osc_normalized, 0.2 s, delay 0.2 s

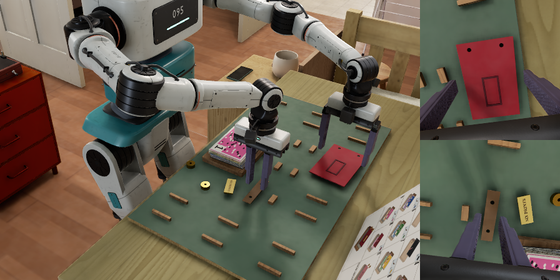R 482 -129 57, 0 0 -100, -100 1 0, 31. L 627 113 59, 0 0 -100, 100 -8 0, 119. Base. Camera 863 -970 844, -43 69 -58, 84 54 1

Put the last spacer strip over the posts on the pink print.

[0.000, 0.000, -0.061, 0.000, 0.000, 0.000, 0.51, 0.000, 0.000, 0.000, 0.000, 0.000, 0.000, -0.85, 0.000, 0.000, 0.000]
